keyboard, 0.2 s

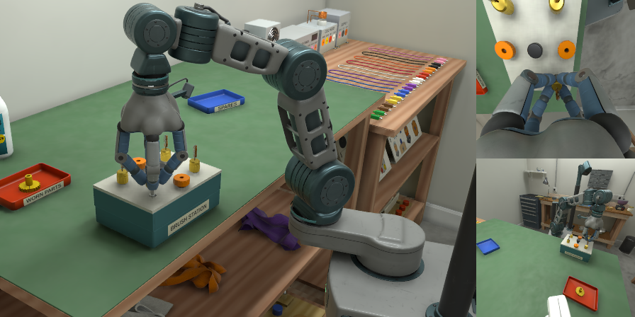R -129 471 884, 0 100 0, 18 0 -98, 13, tips 0 -13 157, 16 0 157, 0 19 158, -16 0 157. Base. Camera 1653, 2 44 90, 100 -5 0

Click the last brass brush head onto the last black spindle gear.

> f11 x13 index 0 1 0 ring 0 1 0
